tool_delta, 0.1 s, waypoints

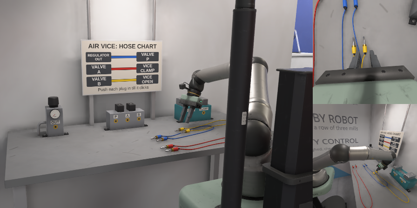R 144 385 1473, -32 90 -28, -66 0 75, 28. Base. Camera 438, 0 20 98, 100 -2 0

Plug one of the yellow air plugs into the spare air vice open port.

R502499529500499498490 B500500500
